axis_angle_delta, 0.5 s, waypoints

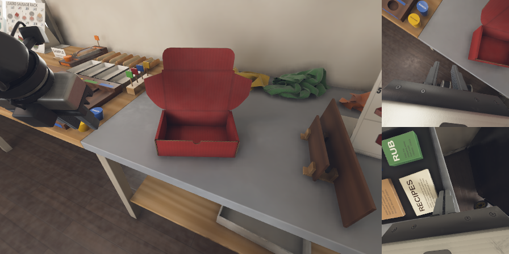R 55 -787 18, -9 -19 -98, -90 45 0, 2. L 381 227 162, 42 -1 -91, -1 -100 0, 30. Base. Head 2 41. Camera 124 3 380, 75 3 -66, 4 -100 0

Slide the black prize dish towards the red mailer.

right position: 0.7 6.7 0.0; rotation: 0.14 0.64 0.75 0.2; gripper: 0.0
left position: 0.0 0.0 0.0
